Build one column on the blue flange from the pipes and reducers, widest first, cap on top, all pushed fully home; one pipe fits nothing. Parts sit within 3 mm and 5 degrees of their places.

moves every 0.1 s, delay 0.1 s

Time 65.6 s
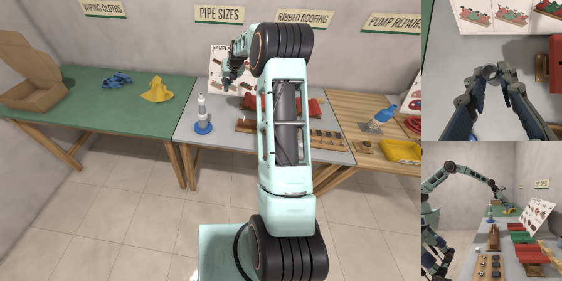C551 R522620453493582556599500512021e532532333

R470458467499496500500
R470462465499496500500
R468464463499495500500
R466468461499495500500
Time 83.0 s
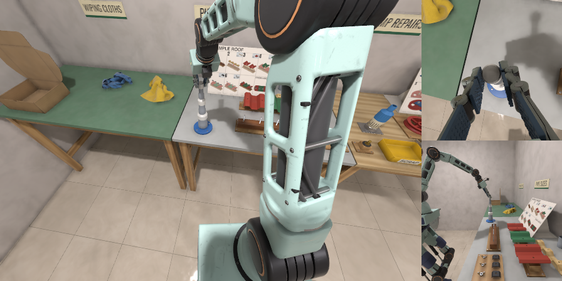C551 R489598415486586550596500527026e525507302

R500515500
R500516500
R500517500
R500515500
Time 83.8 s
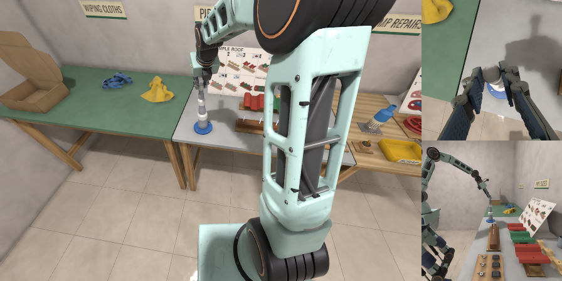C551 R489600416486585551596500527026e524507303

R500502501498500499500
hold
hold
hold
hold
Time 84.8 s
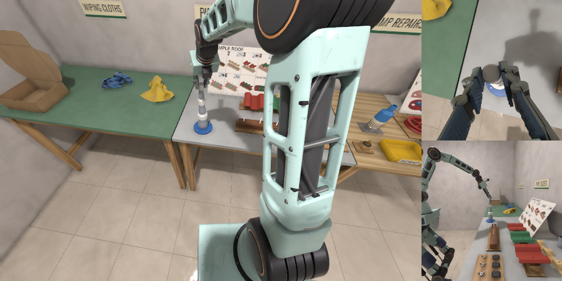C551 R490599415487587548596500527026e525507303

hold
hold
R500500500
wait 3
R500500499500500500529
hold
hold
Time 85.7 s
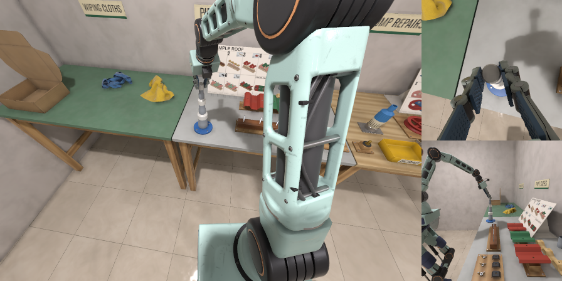C551 R490599415487587548596500527030e525507303

hold
hold
hold
R500498499
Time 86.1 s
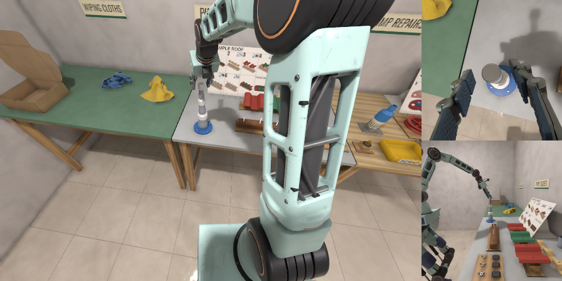C551 R490599415487587548596500527056e525507303

R501494497
R502488494
R503479489501500500500
R504472485
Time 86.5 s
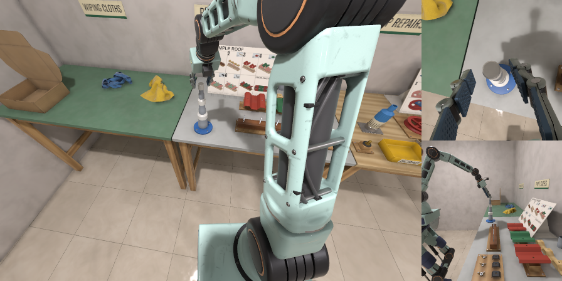C551 R490596413487587548596500527056e525506301

R505466483
R506464484
R505467486
R503473488
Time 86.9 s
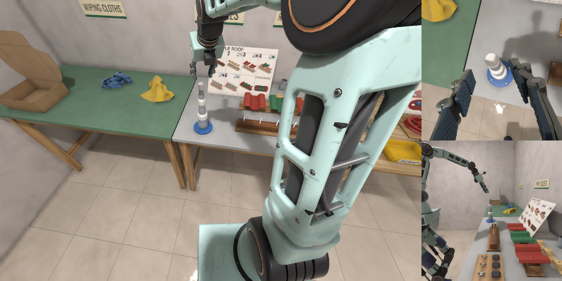C551 R492581406487586549596500527056e527502290

R501481492
R501489496
R501495499
R500499500
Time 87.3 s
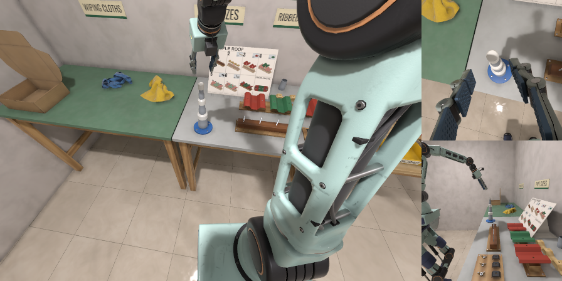C551 R493574402487586548596500527056e528500285

hold
hold
hold
hold
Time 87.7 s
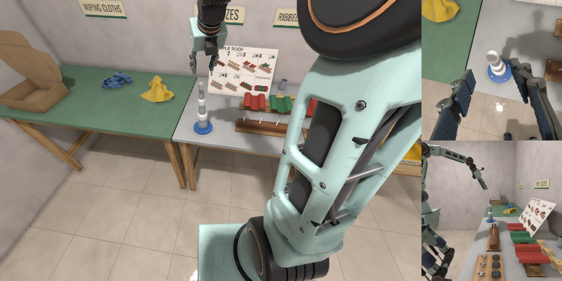C551 R493573402487587548596500527056e528500285

hold
hold
hold
hold
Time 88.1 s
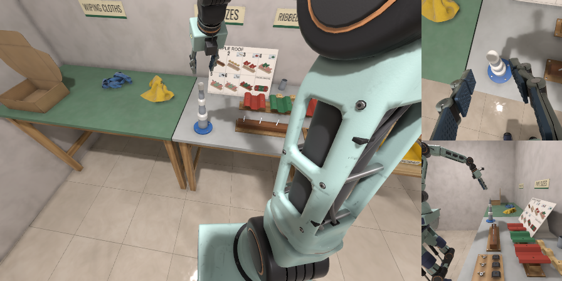C551 R493574402487587548596500527056e528500285

done
